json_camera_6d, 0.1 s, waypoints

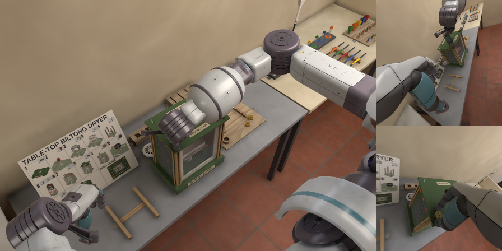R -46 62 1198, 1 66 75, 7 -75 65, 8, tips 16 37 153, 28 75 155, 9 56 87. L -251 249 850, 0 66 75, -8 75 -66, 77, tips 21 -9 154, 30 -106 155, 6 -107 154. Base. Camera 1241, 0 -66 -75
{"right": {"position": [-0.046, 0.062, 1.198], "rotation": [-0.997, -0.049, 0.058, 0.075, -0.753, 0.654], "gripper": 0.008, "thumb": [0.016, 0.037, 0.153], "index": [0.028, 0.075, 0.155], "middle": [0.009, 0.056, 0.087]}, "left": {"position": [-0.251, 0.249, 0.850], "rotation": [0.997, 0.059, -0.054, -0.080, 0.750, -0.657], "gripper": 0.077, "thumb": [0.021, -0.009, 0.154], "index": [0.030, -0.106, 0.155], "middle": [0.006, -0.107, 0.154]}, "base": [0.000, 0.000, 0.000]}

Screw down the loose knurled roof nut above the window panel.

{"right": {"position": [-0.046, 0.061, 1.197], "rotation": [-0.997, -0.045, 0.054, 0.070, -0.752, 0.656], "gripper": 0.000, "thumb": [0.021, 0.035, 0.153], "index": [0.023, 0.078, 0.155], "middle": [0.009, 0.056, 0.086]}, "left": {"position": [-0.251, 0.249, 0.850], "rotation": [0.998, 0.052, -0.047, -0.070, 0.747, -0.661], "gripper": 0.077, "thumb": [0.021, -0.009, 0.154], "index": [0.030, -0.107, 0.155], "middle": [0.006, -0.107, 0.154]}, "base": [0.000, 0.000, 0.000]}
